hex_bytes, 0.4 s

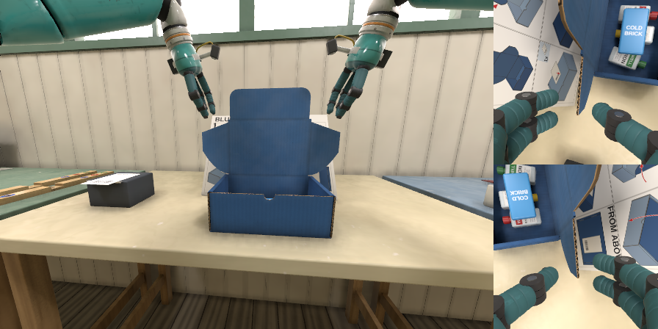R 222 -58 433, -25 93 29, 21 -24 95, 32, tips 0 -25 145, 12 24 147, -12 24 147. L -107 -60 470, 29 93 23, 1 24 -97, 31, tips 0 24 145, 12 -24 146, -12 -24 146. Base. Camera 997, 0 17 98, 100 0 0

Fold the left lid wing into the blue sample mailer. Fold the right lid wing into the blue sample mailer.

81C80C889800800800CBB8008307FD8007D37FE8007D17FE81781689E800800800CA68007E880580081680180080E7FD800800800
